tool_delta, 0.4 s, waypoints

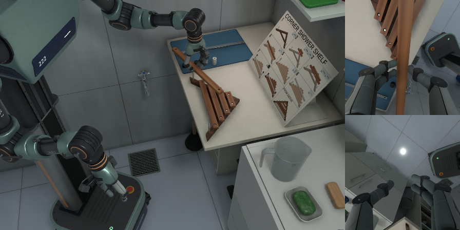R -213 933 495, 21 97 -13, -75 25 61, 36, tips 0 -27 145, 12 26 147, -12 26 147. L 55 960 1103, 4 100 2, -84 4 -54, 20, tips 0 18 145, 12 -18 146, -12 -18 147. Base. Camera 1098, -4 75 66, 100 5 0

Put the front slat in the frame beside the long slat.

R500500500500500500501t500500500i500500500m500500500 L602547529499501547485t500492497i500506499m500506499 B500500500
